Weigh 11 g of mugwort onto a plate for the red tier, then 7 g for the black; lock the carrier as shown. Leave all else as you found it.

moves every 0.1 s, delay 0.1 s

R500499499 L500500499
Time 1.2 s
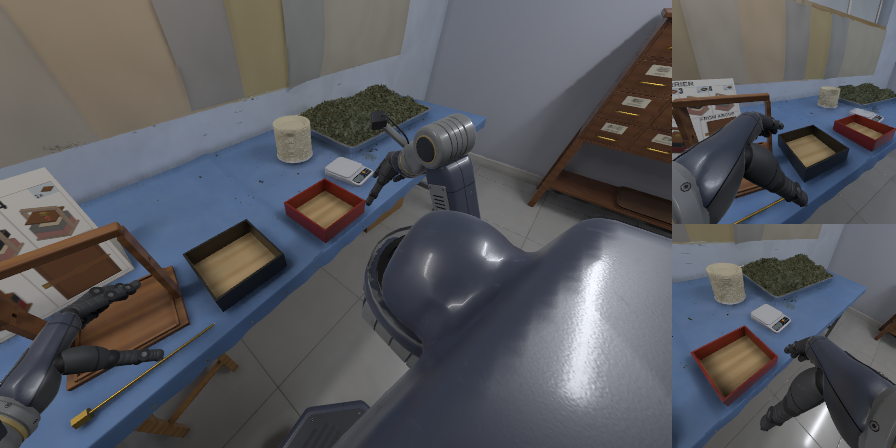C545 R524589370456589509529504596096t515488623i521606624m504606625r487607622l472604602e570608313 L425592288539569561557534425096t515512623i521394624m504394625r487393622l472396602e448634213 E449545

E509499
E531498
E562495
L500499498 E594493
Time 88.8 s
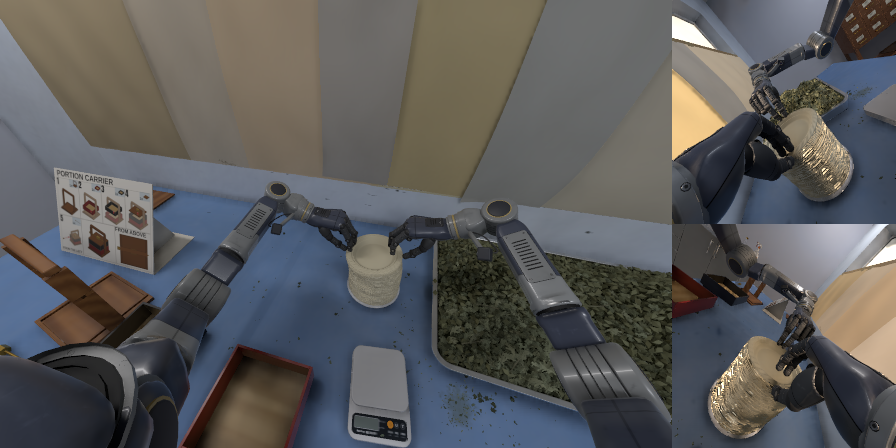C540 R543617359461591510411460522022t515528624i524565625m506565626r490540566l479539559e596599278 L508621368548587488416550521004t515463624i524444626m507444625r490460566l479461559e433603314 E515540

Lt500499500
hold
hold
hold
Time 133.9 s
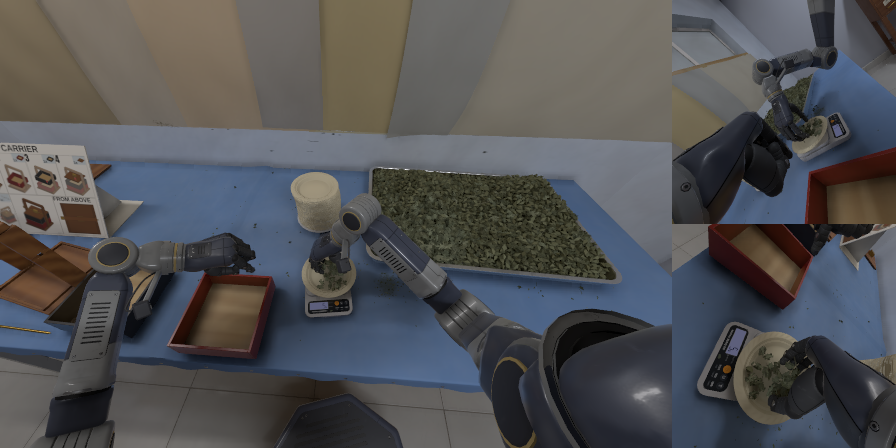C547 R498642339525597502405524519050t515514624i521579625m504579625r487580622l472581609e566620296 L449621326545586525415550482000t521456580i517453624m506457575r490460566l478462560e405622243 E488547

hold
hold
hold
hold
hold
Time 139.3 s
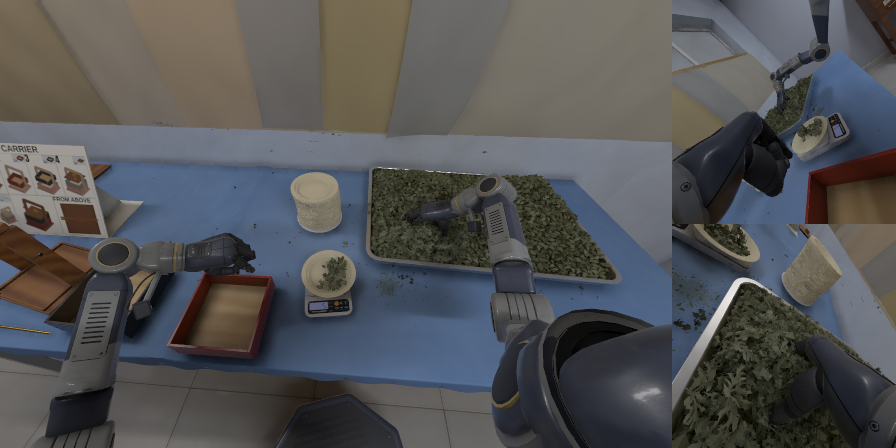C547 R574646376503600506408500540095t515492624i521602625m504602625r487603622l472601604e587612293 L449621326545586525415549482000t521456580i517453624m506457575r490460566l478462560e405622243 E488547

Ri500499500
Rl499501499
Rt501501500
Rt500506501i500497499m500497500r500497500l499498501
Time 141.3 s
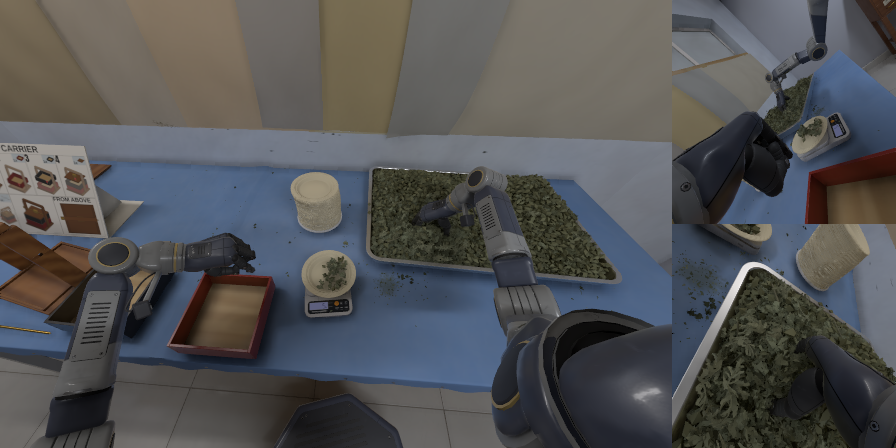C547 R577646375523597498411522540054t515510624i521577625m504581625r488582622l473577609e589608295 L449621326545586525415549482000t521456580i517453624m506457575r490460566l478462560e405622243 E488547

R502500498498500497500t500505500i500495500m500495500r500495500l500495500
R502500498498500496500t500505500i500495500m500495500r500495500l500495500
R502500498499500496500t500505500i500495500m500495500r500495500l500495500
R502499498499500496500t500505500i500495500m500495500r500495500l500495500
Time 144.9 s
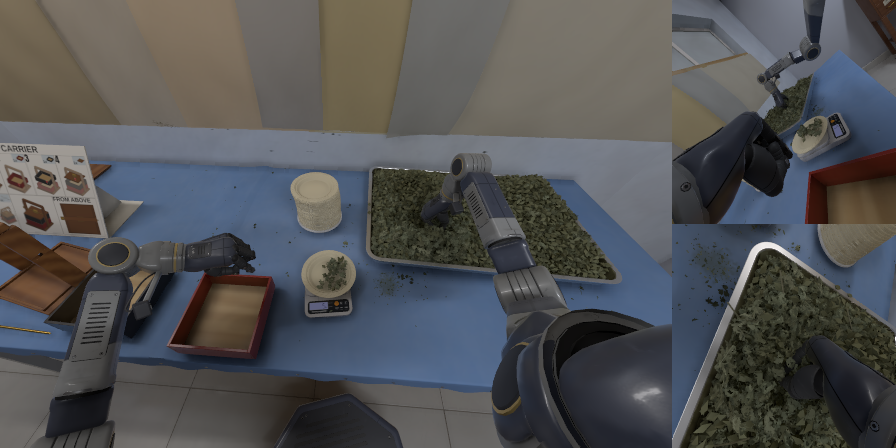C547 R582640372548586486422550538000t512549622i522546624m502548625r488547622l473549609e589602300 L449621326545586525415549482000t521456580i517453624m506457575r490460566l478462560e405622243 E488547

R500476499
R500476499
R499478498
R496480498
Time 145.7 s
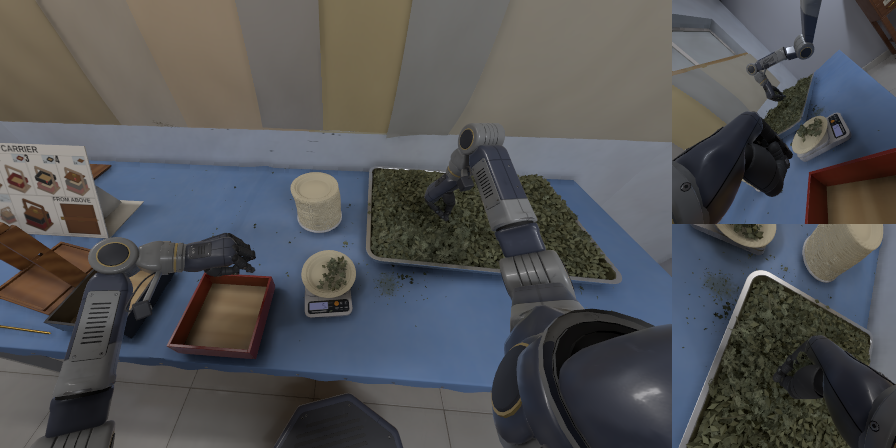C547 R579622372548586486422550538000t512549622i522546624m502548625r488547622l473549609e590596305 L449621326545586525415549482000t521456580i517453624m506457575r490460566l478462560e405622243 E488547

R480494495
R488497496
R496499498
hold
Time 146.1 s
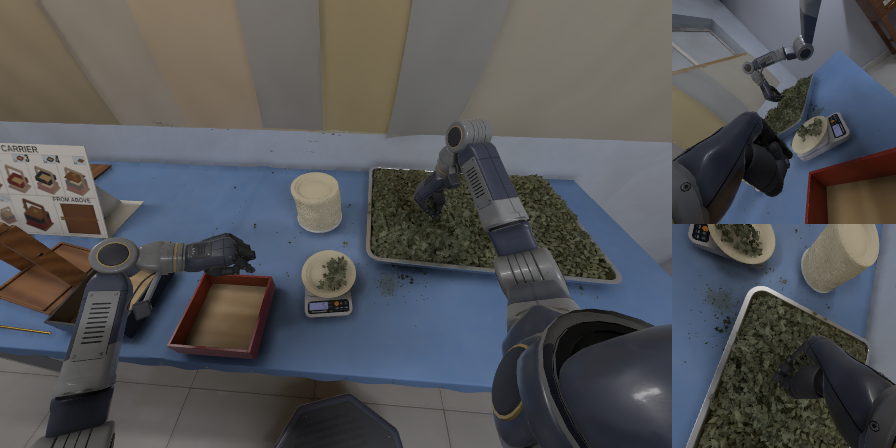C547 R572620370549586486422550538000t512549622i522546624m502548625r488547622l473549609e589596306 L449621326545586525415549482000t521456580i517453624m506457575r490460566l478462560e405622243 E488547

hold
Rt506523488
hold
hold
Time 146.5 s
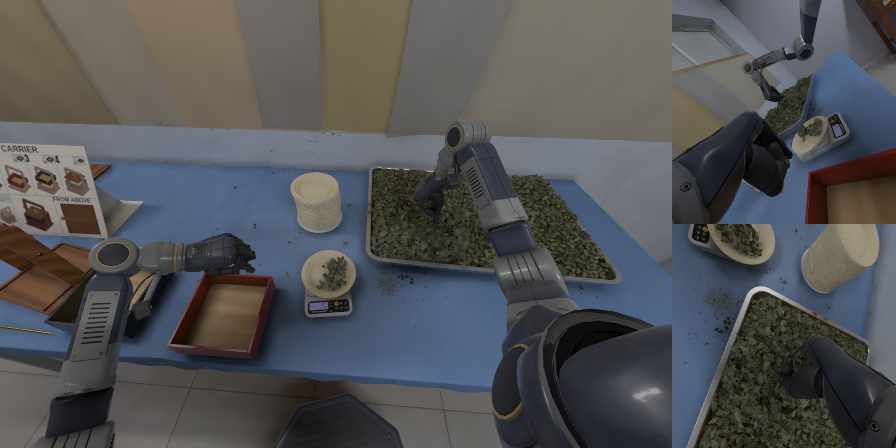C547 R571620370548586486422550538000t513550622i522546624m502548625r488547622l473549609e588596306 L449621326545586525415549482000t521456580i517453624m506457575r490460566l478462560e405622243 E488547

hold
hold
hold
hold
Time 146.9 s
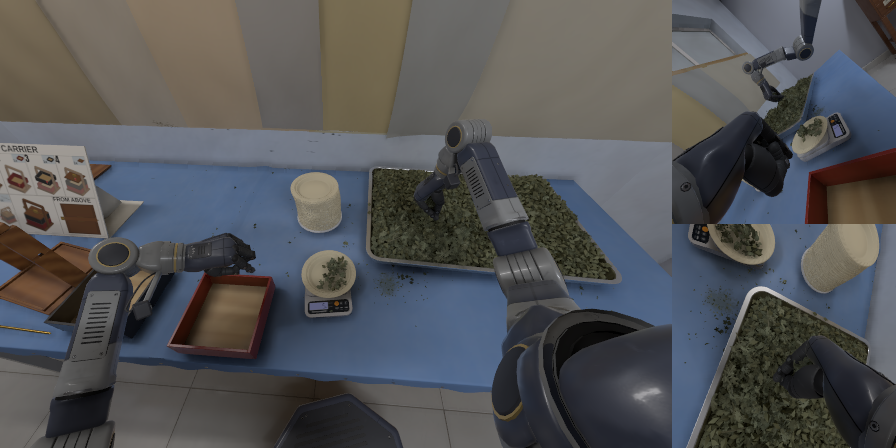C547 R571620370548586486422550538000t513550622i522546624m502548625r488547622l473549609e588596306 L449621326545586525415549482000t521456580i517453624m506457575r490460566l478462560e405622243 E488547

hold
hold
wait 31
R486502496
R473505493
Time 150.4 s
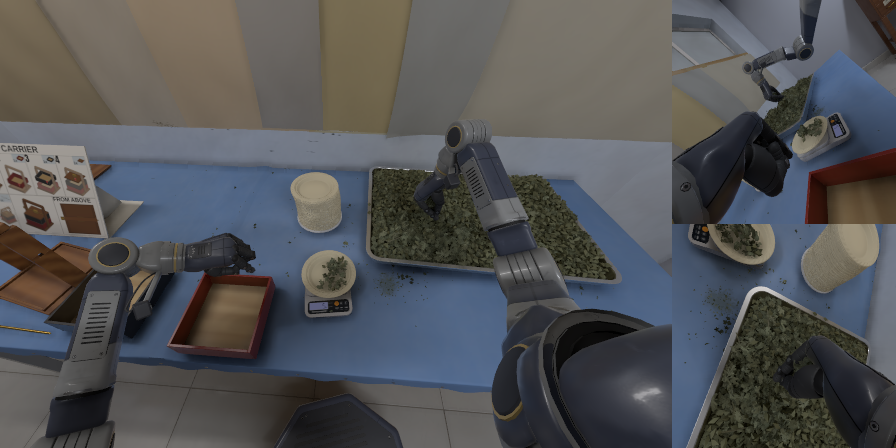C547 R571620370548586486422550538000t513550622i522546624m502548625r488547622l473549609e588596306 L449621326545586525415549482000t521456580i517453624m506457575r490460566l478462560e405622243 E488547

R468506492
R468507492
R468507492
R468507492
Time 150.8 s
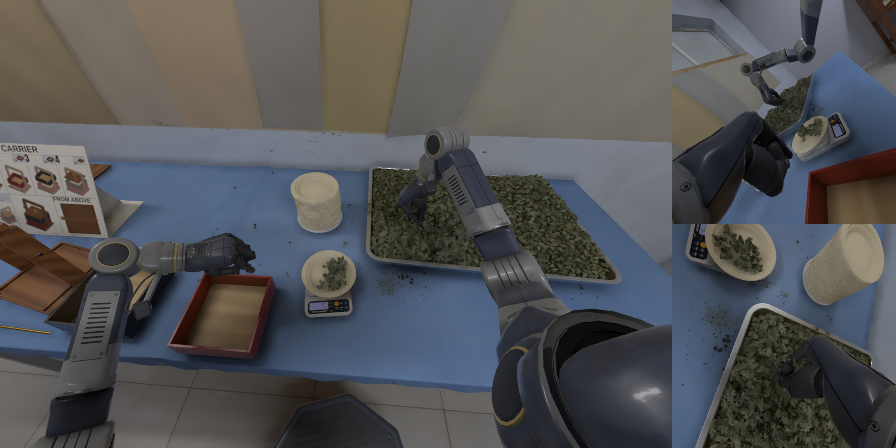C547 R558623367548586486422550538000t513550622i522546624m502548625r488547622l473549609e583600306 L449621326545586525415549482000t521456580i517453624m506457575r490460566l478462560e405622243 E488547

R469506492e489504504
R469507492
R469507492 L500499499
R469506491
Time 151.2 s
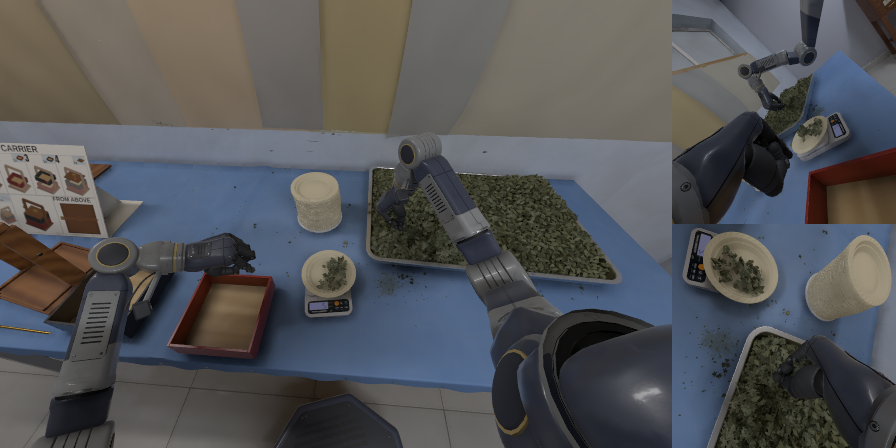C547 R544626364549586486422550538000t513550622i522546624m502548625r488547622l473549609e578603308 L449621326545586525415549482000t521456580i517453624m506457575r490460566l478462560e405622243 E488547

R469506490
R469506488
R470505486
R470504483
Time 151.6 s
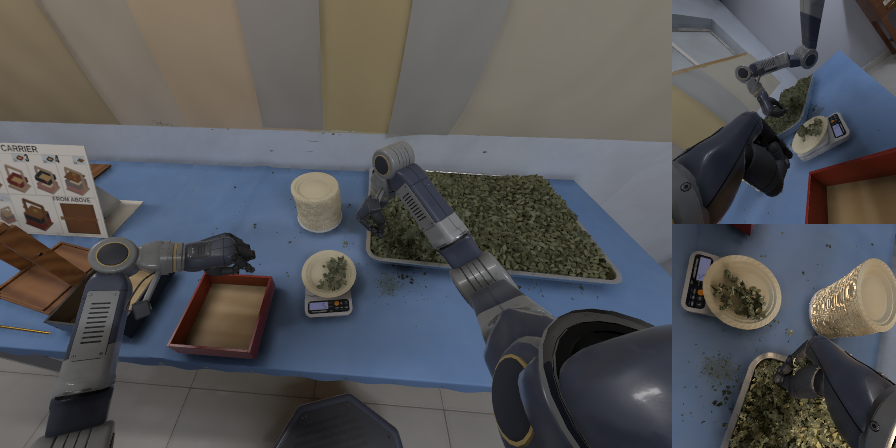C547 R530629360548586486422550538000t513550622i522546624m502548625r488547622l473549609e572605309 L449621326545586525415549482000t521456580i517453624m506457575r490460566l478462560e405622243 E488547

R471504481
R471504481
R471505482e487502501
R470504482e487501502
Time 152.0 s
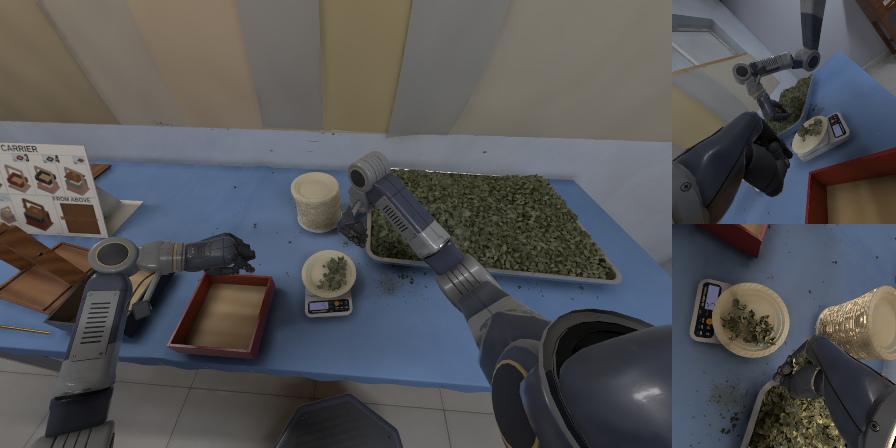C547 R517631352549586486422550538000t513550622i522546624m502548625r488547622l473549609e565608309 L449621326545586525415549482000t521456580i517453624m506457575r490460566l478462560e405622243 E488547

R470504481
R471505481
R472505482
R474505483500500501500
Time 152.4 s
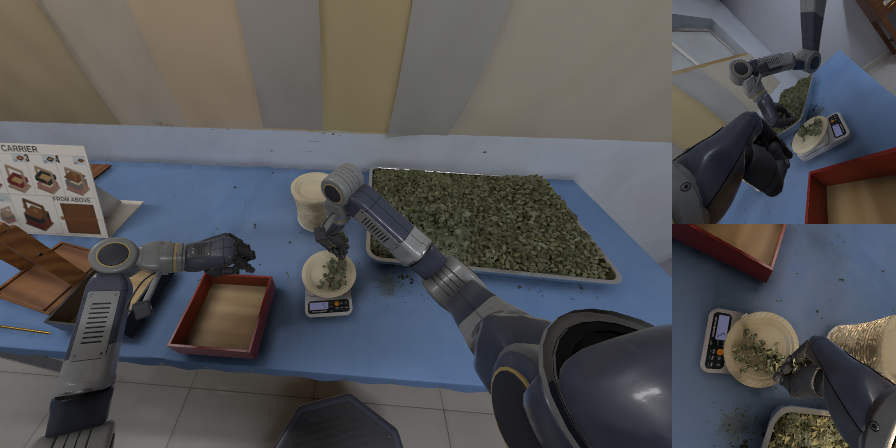C547 R504633344549586486422550538000t513550622i522546624m502548625r488547622l473549609e559609309 L449621326545586525415550482000t521456580i517453624m506457575r490460566l478462560e405622243 E488547

R481505487501500504500
R488507490503500507500
R495509494504500510500
R500509497505499512500
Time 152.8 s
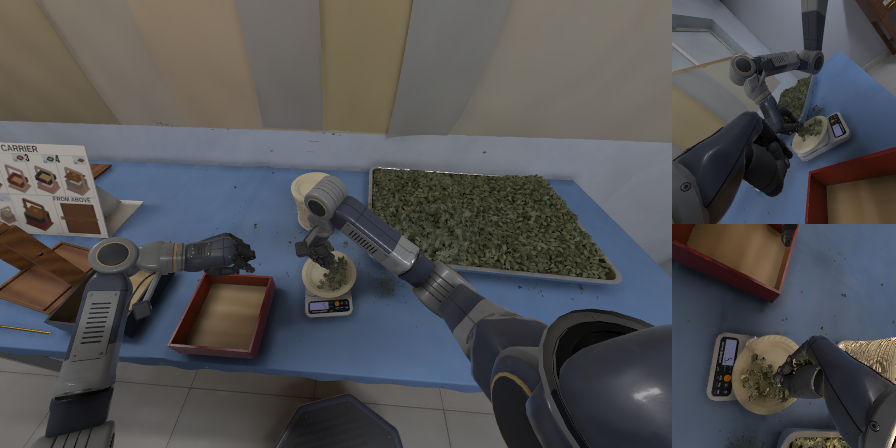C547 R494636339544589488419545538000t513550622i522546624m502548625r488547622l473549609e555612307 L449621326545586525415550482000t521456580i517453624m506457575r490460566l478462560e405622243 E488547

R502509498506499513500
R503509499505499512500
R502505499503499507500
hold
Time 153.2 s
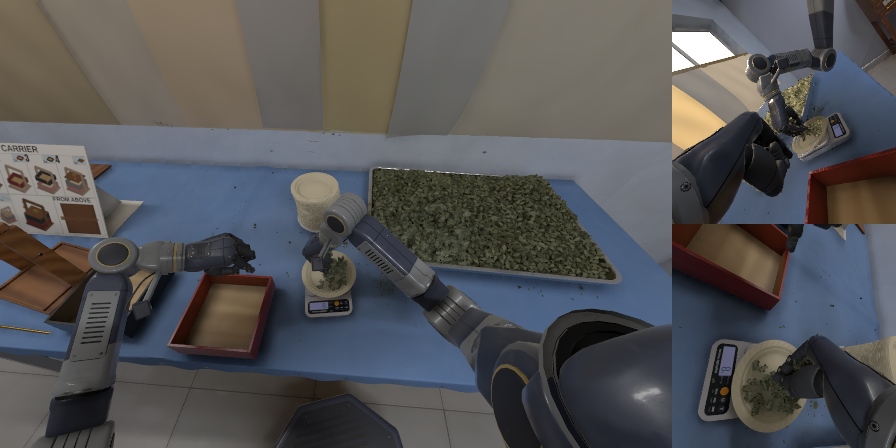C547 R494641338527596495412526540000t513550622i522546624m502548625r488547622l473549609e561621296 L449621326545586525415550482000t521456580i517453624m506457575r490460566l478462560e405622243 E488547

hold
hold
hold
R501500499
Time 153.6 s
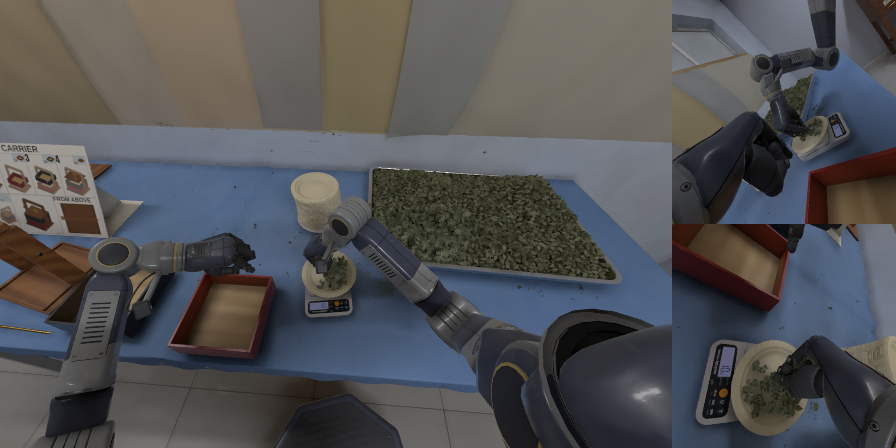C547 R494641338525597496412525540000t513550622i522546624m502548625r488547622l473549609e561621295 L449621326545586525415550482000t521456580i517453624m506457575r490460566l478462560e405622243 E488547

hold
hold
R501500500
hold
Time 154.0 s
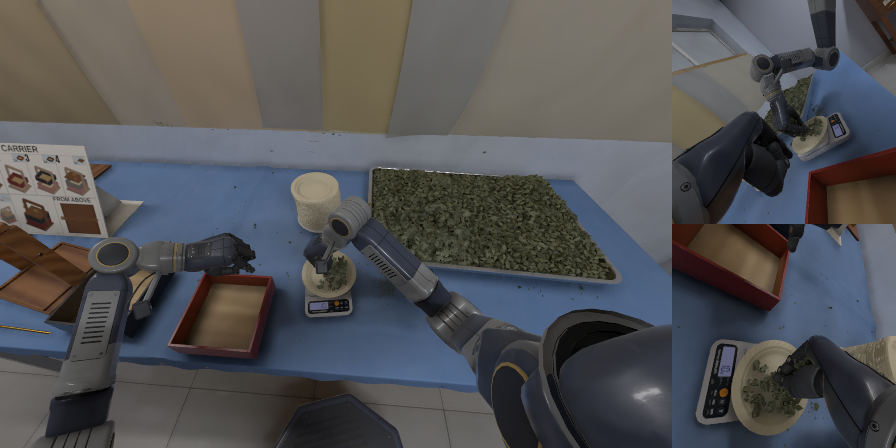C547 R494641338525597496412525540000t513550622i522546624m502548625r488547622l473549609e561621295 L449621326545586525415550482000t521456580i517453624m506457575r490460566l478462560e405622243 E488547

hold
hold
hold
hold
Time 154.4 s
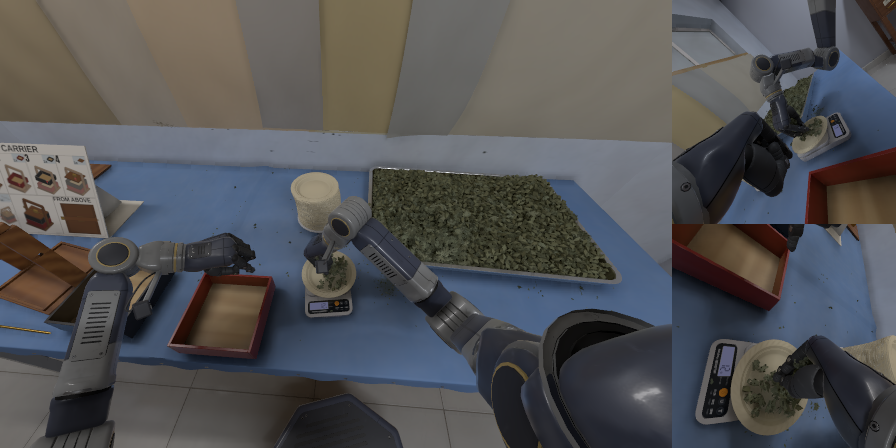C547 R494642338525597496412525540000t513550622i522546624m502548625r488547622l473549609e561621295 L449621326545586525415550482000t521456580i517453624m506457575r490460566l478462560e405622243 E488547

hold
Rt505518490i497489494m503493496r500502500l499502500
Rt504502498i499500499m502502499r499510502l499508501
Rt502485502i498515501m501511500r500513501l499514501
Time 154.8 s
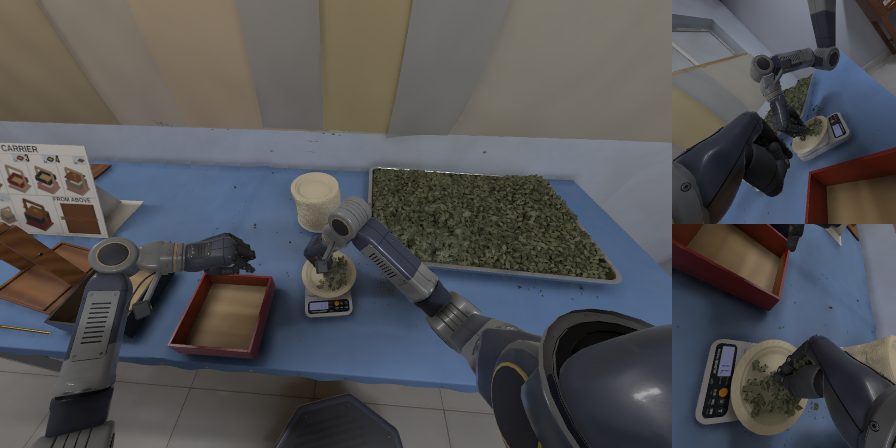C547 R494642338525597496412525540000t513550622i523545624m502549625r488547621l473549609e561621295 L449621326545586525415550482000t521456580i517453624m506457575r490460566l478462560e405622243 E488547

Rt501480503i497518502m500511501r500516501l500516500
Ri500513501m500508500r501509499l500510499
Ri500508501m501507500r500505499l501505499
hold
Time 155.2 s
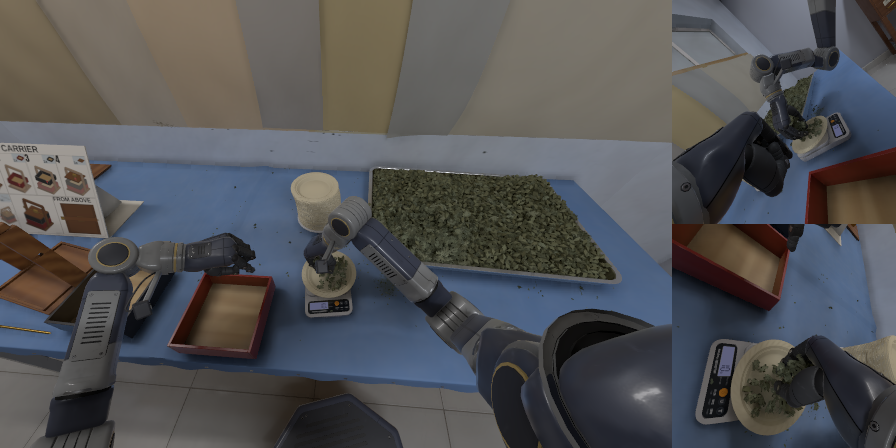C547 R494642338525597496412525540012t515533624i521561625m504560626r488564623l472566610e561621295 L449621326545586525415550482000t521456580i517453624m506457575r490460566l478462560e405622243 E488547

Rm500503500
Rt500499500
hold
hold
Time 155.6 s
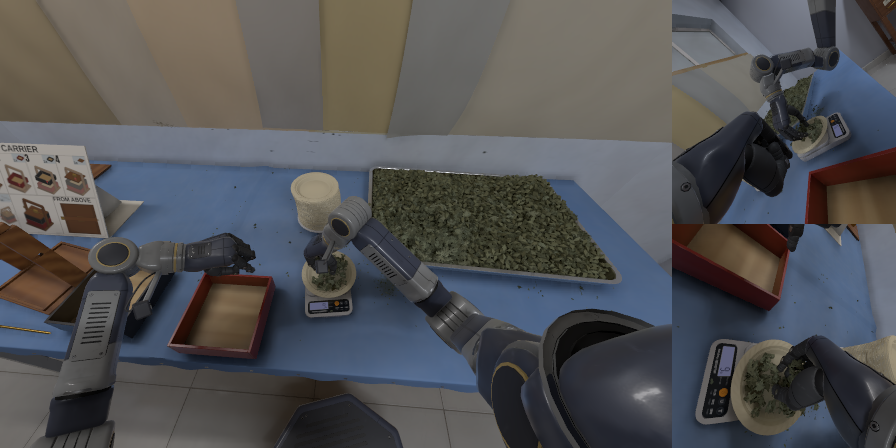C547 R494642338525597496412525540019t515530624i521564626m504564625r487565622l473567609e561621295 L449621326545586525415550482000t521456580i517453624m506457575r490460566l478462560e405622243 E488547

hold
hold
hold
hold
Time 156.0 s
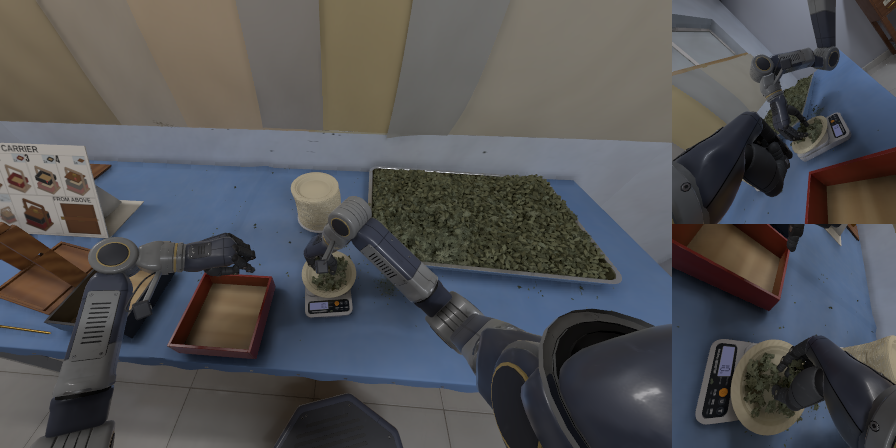C547 R494642338525597496412525540020t515529624i521564626m504564625r487565622l473567609e561621295 L449621326545586525415550482000t521456580i517453624m506457575r490460566l478462560e405622243 E488547

R501499499t500495500i500505500m500505500r500504500l500504500
R501498499t500487500i500513500m500513500r500513500l500512500
Rt500484500i500516500m500514500l500514500
R500498499m500512500r500511500
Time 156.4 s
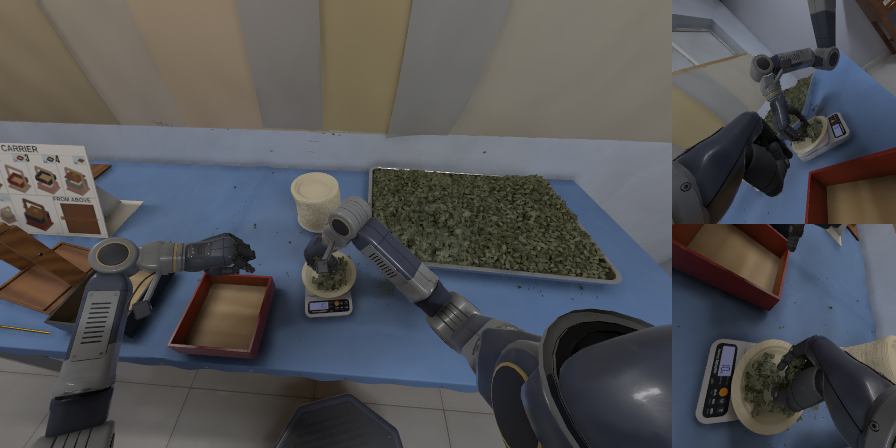C547 R494641338525597496412525540030t515524625i521570626m504569625r487570622l473572609e561621295 L449621326545586525415550482000t521456580i517453624m506457575r490460566l478462560e405622243 E488547

R500498499r500506500l500506500
R501498499
R501498499
hold
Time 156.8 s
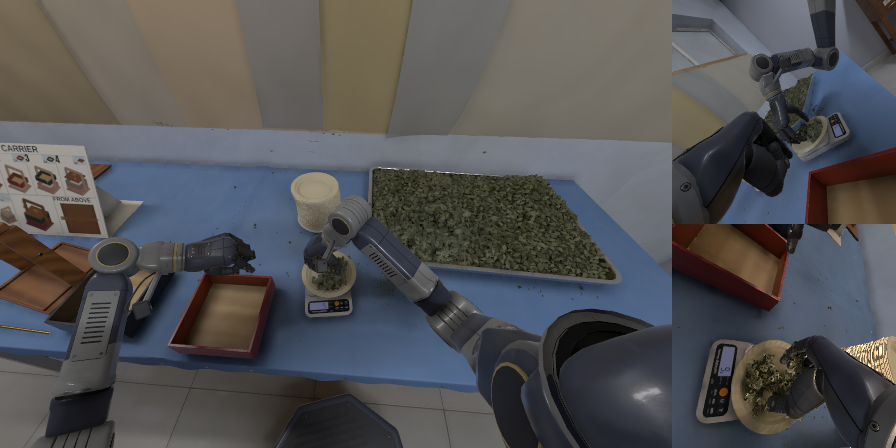C547 R494641338525597496412525540053t515513624i521581626m504581625r487581622l473583609e561621295 L449621326545586525415550482000t521456580i517453624m506457575r490460566l478462560e405622243 E488547

R500498499
R500498499
hold
hold
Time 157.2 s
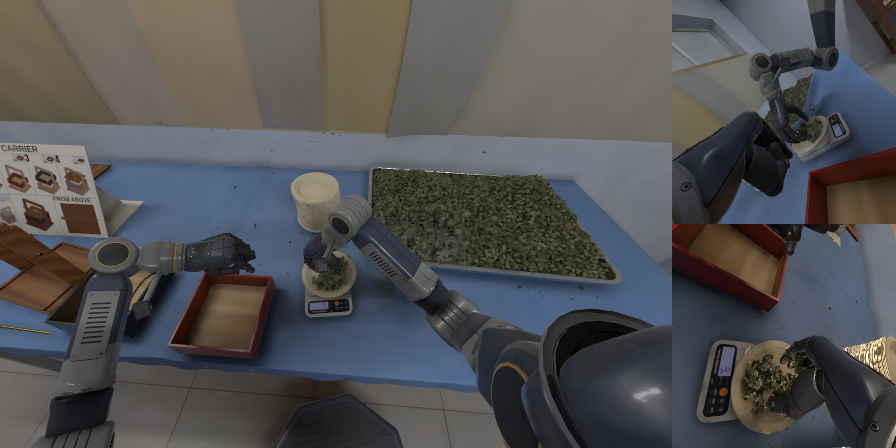C547 R494640338525597496412525540054t515513624i521581626m504581625r487581622l473584609e561621296 L449621326545586525415550482000t521456580i517453624m506457575r490460566l478462560e405622243 E488547

R501499500
R501496500
R501492499
R500489498
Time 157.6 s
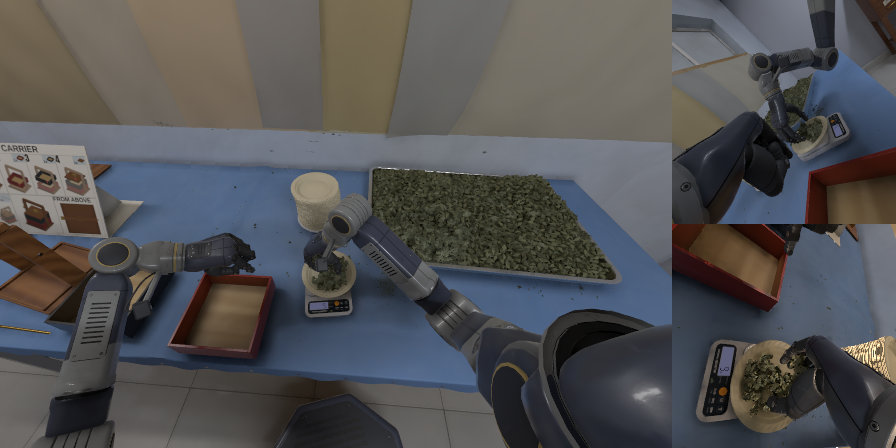C547 R494639338525597496412525540054t515513624i521581626m504581625r487581622l473584609e561621296 L449621326545586525415550482000t521456580i517453624m506457575r490460566l478462560e405622243 E488547

R500488499
R500486499
R501485499
R501483499e501491511
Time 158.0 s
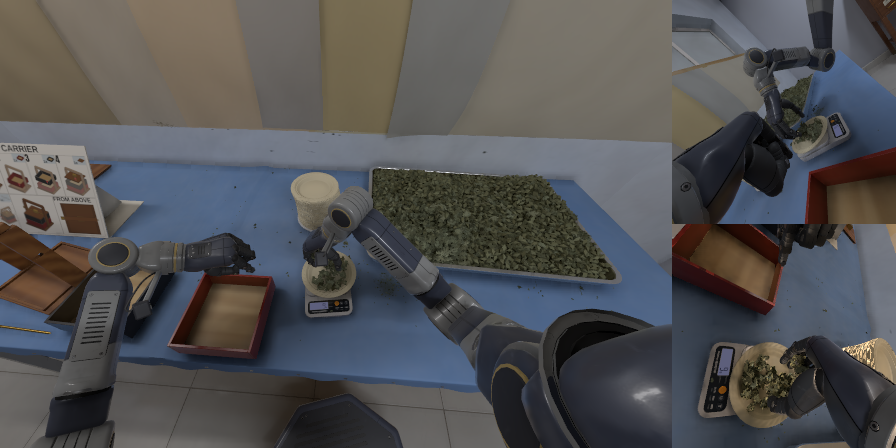C547 R494634338525597496412525540054t515513624i521581626m504581625r487581622l473584609e561619299 L449621326545586525415550482000t521456580i517453624m506457575r490460566l478462560e405622243 E488547

R501479500
R501476500
R500475499
R500480498
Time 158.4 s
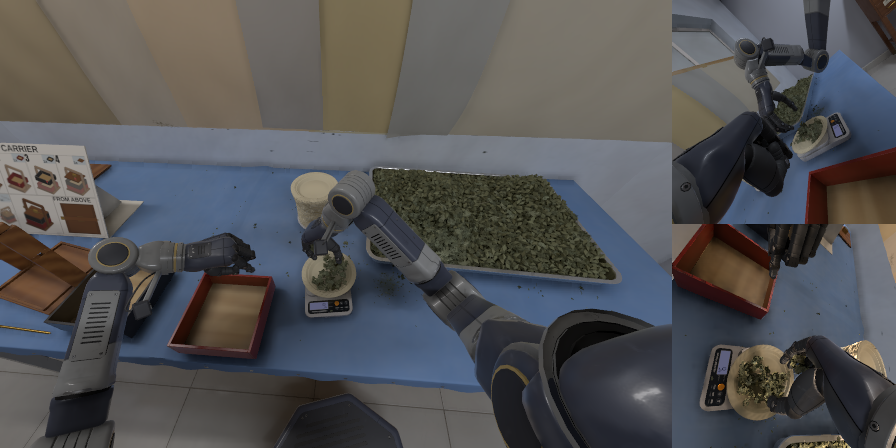C547 R494625338525597496412524540054t515513624i521581626m504581625r487581622l473584609e560614304 L449621326545586525415550482000t521456580i517453624m506457575r490460566l478462560e405622243 E488547

hold
R501498499
hold
hold
R502507499
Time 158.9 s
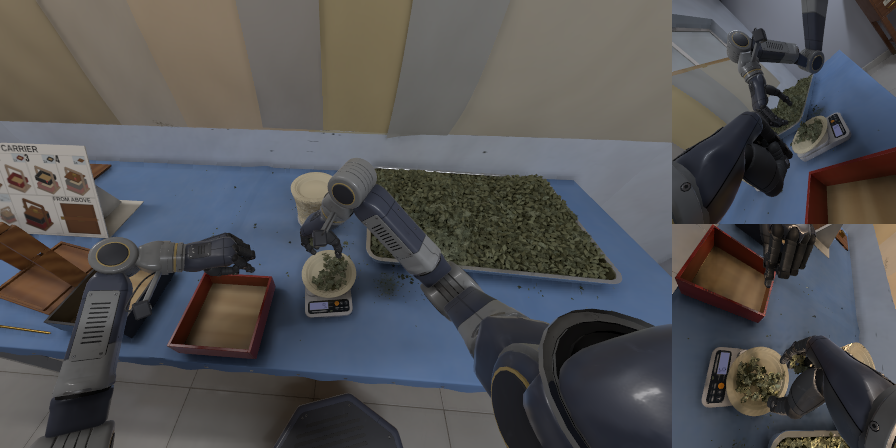C547 R494620338525597496412525540054t515513624i521581626m504581625r487581622l473584609e559612307 L449621326545586525415550482000t521456580i517453624m506457575r490460566l478462560e405622243 E488547

R503515499
R503517498
R504517498
R504517498
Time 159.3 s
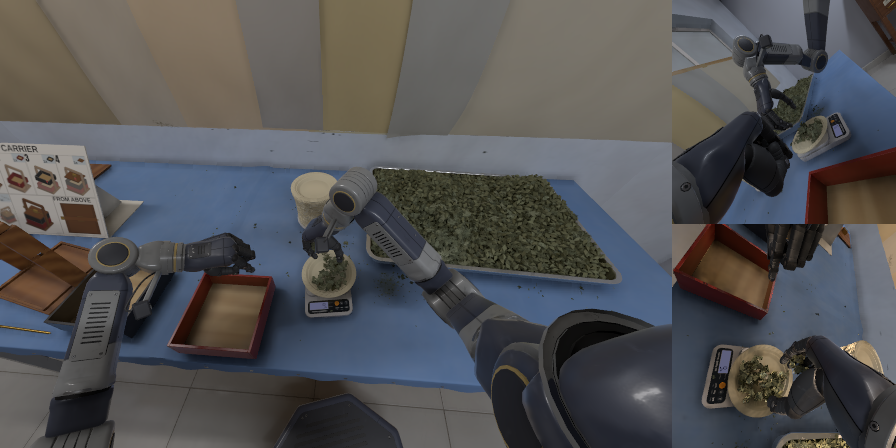C547 R495625338525597496412525540054t515513624i521581626m504581625r487581622l473584609e560615304 L449621326545586525415550482000t521456580i517453624m506457575r490460566l478462560e405622243 E488547

R504517498
R503517498
R503516498
R503509499
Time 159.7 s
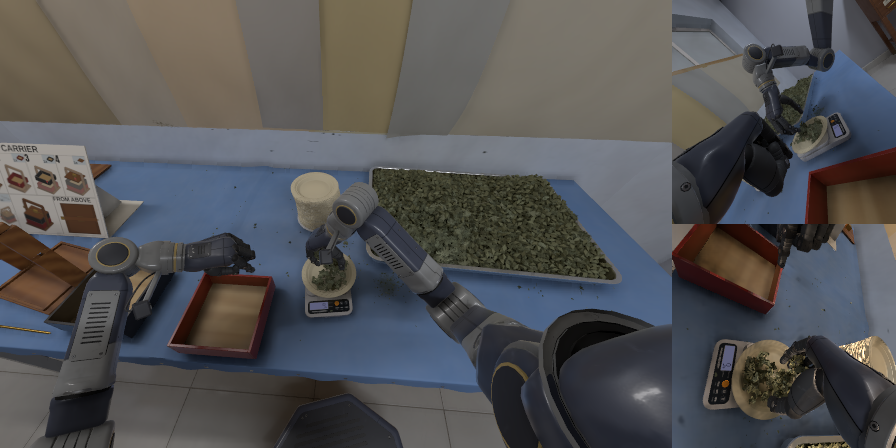C547 R496633337525597496412525540054t515513624i521581626m504581625r487581622l473584609e562619298 L449621326545586525415550482000t521456580i517453624m506457575r490460566l478462560e405622243 E488547

hold
hold
R501499499502500505500t500497500i500503500m500503500r500504500l500503500
R501500498504499510500t500491500i500509500m500509500r500509500l500506499
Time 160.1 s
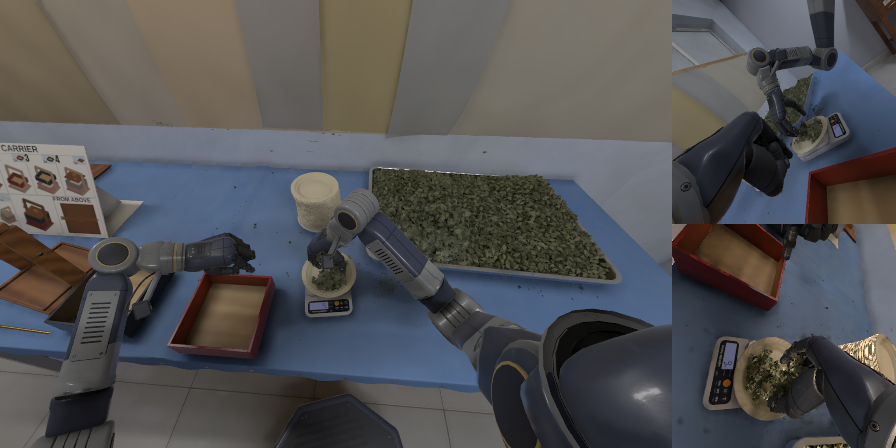C547 R497636337525597496412525540054t515513624i521581626m504581625r487581622l473584609e562620296 L449621326545586525415550482000t521456580i517453624m506457575r490460566l478462560e405622243 E488547

R503501498505499511500
R503500498505499511500t500494500
R502500499505499511500
R502500499505499511500r500501500
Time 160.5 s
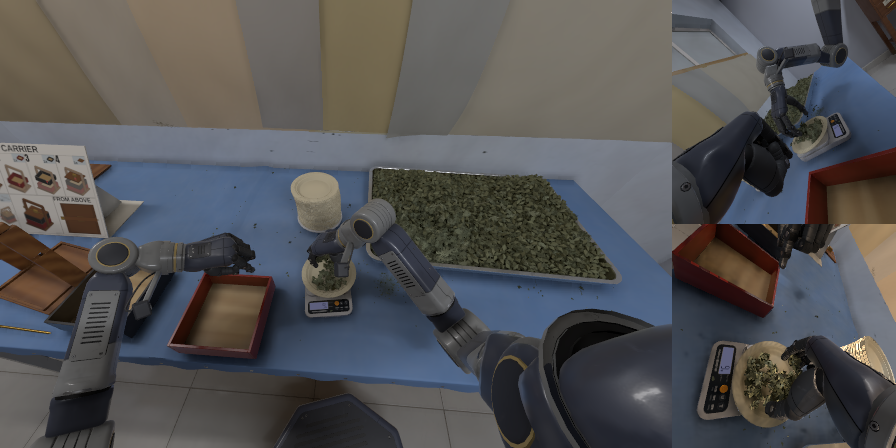C547 R497636337509600503409507540071t515504625i521590626m504590625r487590622l472589609e565626286 L449621326545586525415550482000t521456580i517453624m506457575r490460566l478462560e405622243 E488547

R503501498505500511500
R503501498505500511500
R502500499505499511500
R502501499505499511500
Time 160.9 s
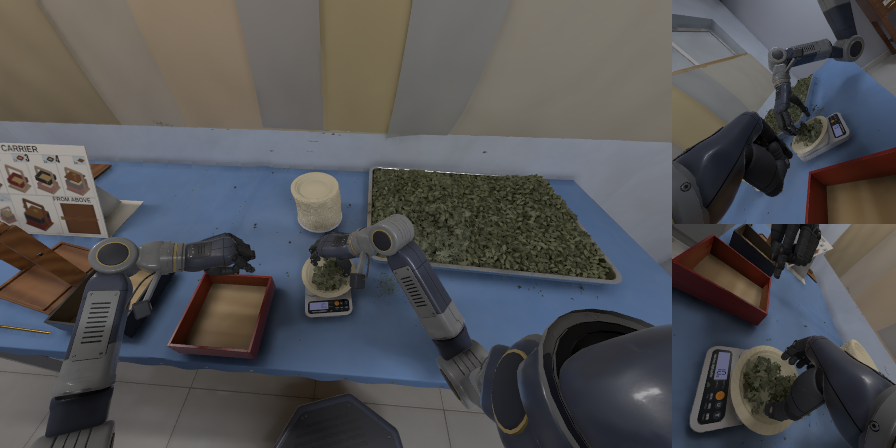C547 R497637337492599511409489539072t515503624i521590626m504590625r487591622l472590608e564631273 L449621326545586525415550482000t521456580i517453624m506457575r490460566l478462560e405622243 E488547

R502501498505499511500
R502501498504499510500
R502500499502500506500
hold
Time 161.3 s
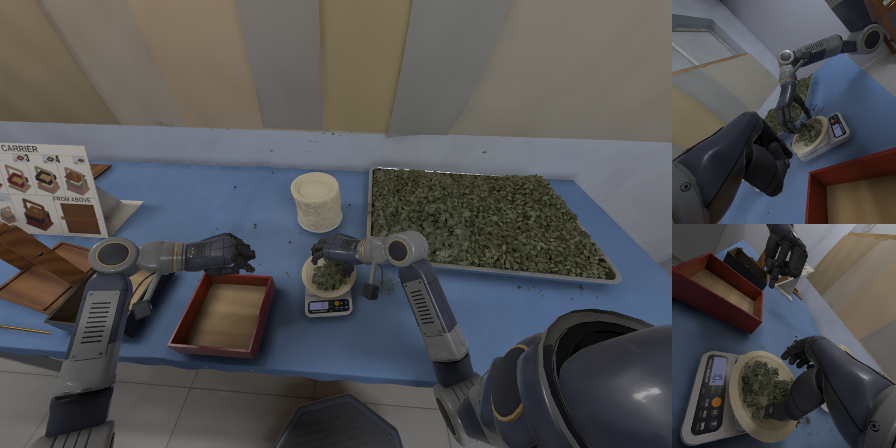C547 R497637337476595518411471536072t515503624i521590626m504590625r487591622l472590608e560635261 L449621326545586525415550482000t521456580i517453624m506457575r490460566l478462560e405622243 E488547

hold
R500500499
hold
hold
R502486500t500504500i500497500m500496500r500496500l500496501
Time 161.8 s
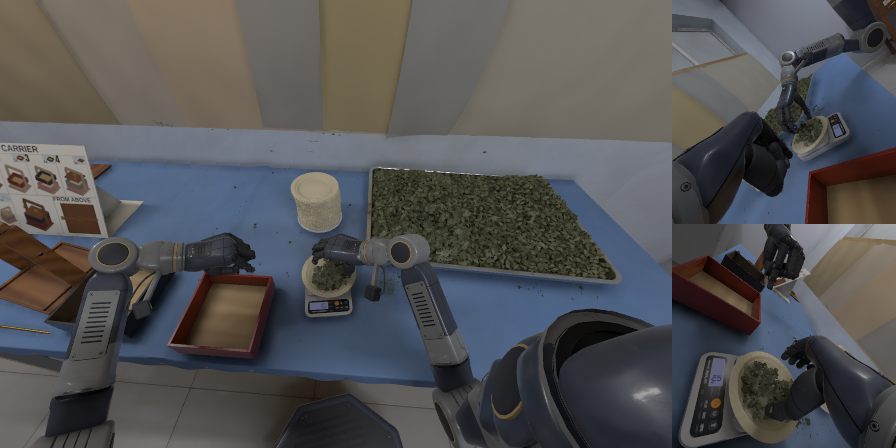C547 R497637337474595518412469536072t515503624i521590626m504590625r487591622l472590608e559635260 L449621326545586525415550482000t521456580i517453624m506457575r490460566l478462560e405622243 E488547

R505474502t500512500i500489500m500488500r500489500l500493501
R514476509499503498500r500489500e519492527
R525482516498506496500t500507500i499497500m500499500r500495500l500497500
R534486523497507494500t500501500i500498500m500498500r500498500l500498500
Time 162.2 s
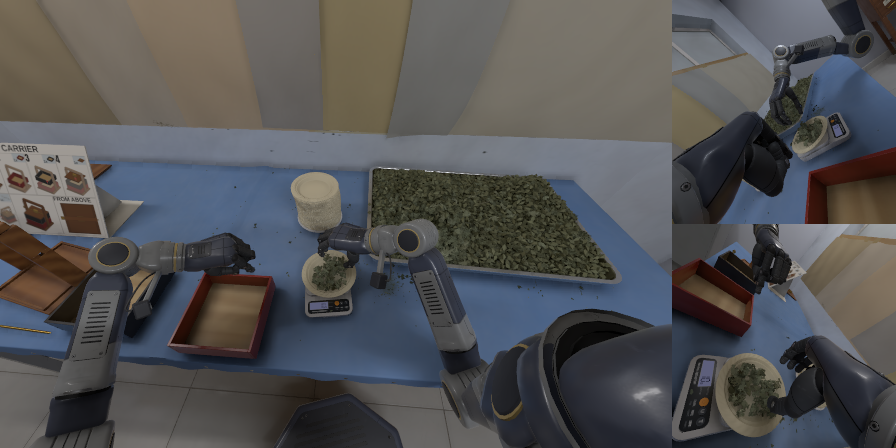C547 R501628340477596518413472539051t515514625i521580626m504580625r487580622l473583609e564633268 L449621326545586525415550482000t521456580i517453624m506457575r490460566l478462560e405622243 E488547

R539489526496508493500t500504500i500496500m500497500r500499500
R541491528496509493500t501515498i500489499m500493499
R541491528496509494500t500503500i500498500m500499500l500499500
R540491529496509494500t500496500i500503500
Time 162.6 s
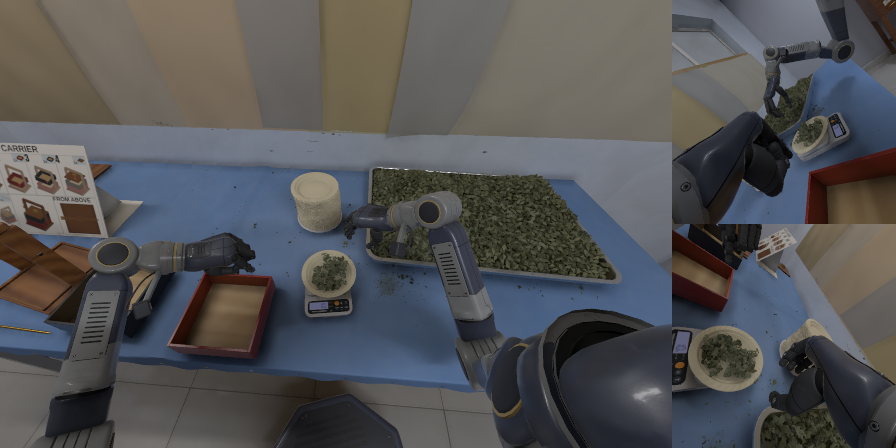C547 R519624352489598514416483552038t516523624i521574625m504576625r487580622l472581609e572627279 L449621326545586525415550482000t521456580i517453624m506457575r490460566l478462560e405622243 E488547

R539492530497508494500i500505500
R536493532498505496500
R534495535e516479520
R533496538
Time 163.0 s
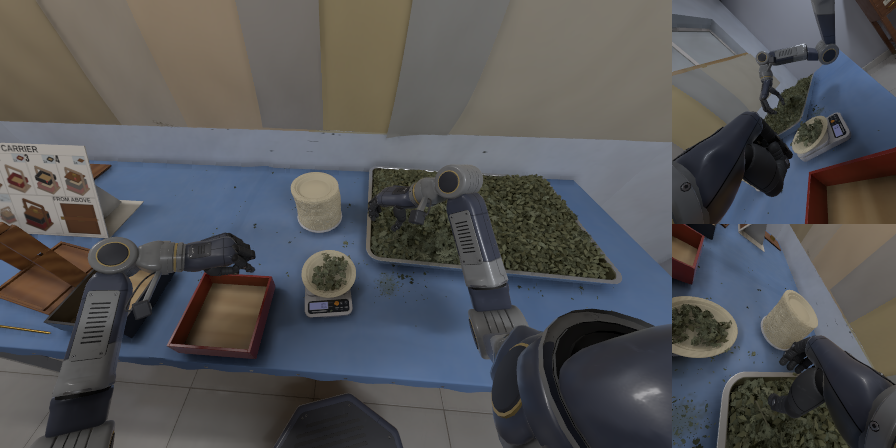C547 R536621367497599510421491560048t515515624i521578625m504578625r487579622l472581609e579619289 L449621326545586525415549482000t521456580i517453624m506457575r490460566l478462560e405622243 E488547

R533496539
R532496538
R531496538
R532497538
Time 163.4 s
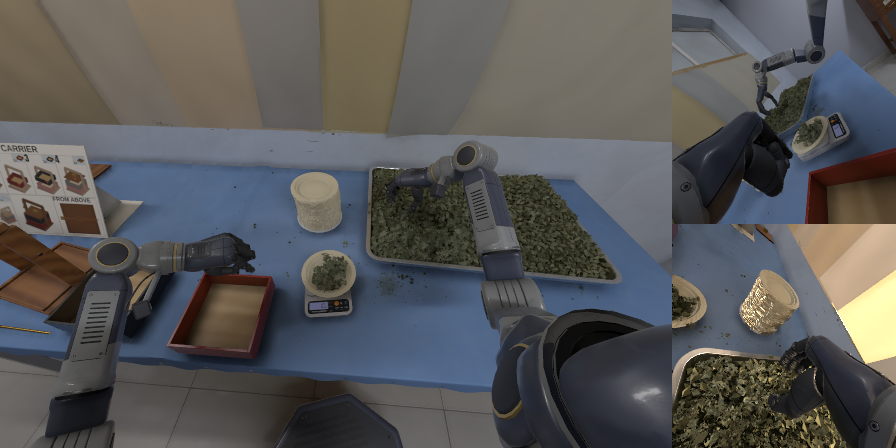C547 R550619384497599510420492560048t515515624i521578625m504578625r487579622l472581609e584609299 L449621326545586525415549482000t521456580i517453624m506457575r490460566l478462560e405622243 E488547

R531498538
R528502534
R523508527
R514520516
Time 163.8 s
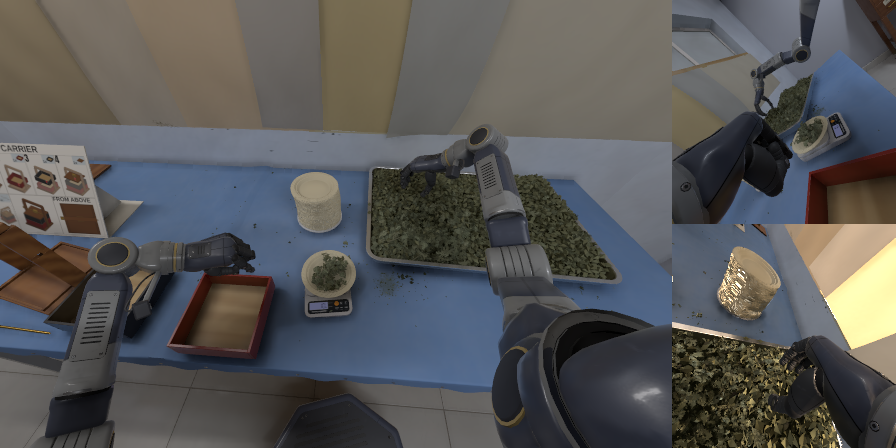C547 R563620400496599510420491560048t515515624i521578625m504578625r487579622l472581609e584596309 L449621326545586525415549482000t521456580i517453624m506457575r490460566l478462560e405622243 E488547

R505530505
R500531499
R500526498
R500524499
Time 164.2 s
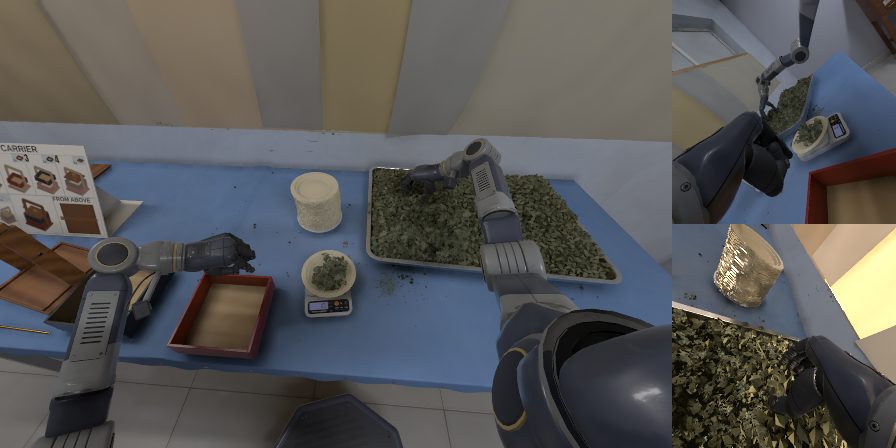C547 R566632403497599510421491560048t515515624i521578625m504578625r487579622l472581609e582595310 L449621326545586525415549482000t521456580i517453624m506457575r490460566l478462560e405622243 E488547

R500521499
R500513498
hold
R500500499
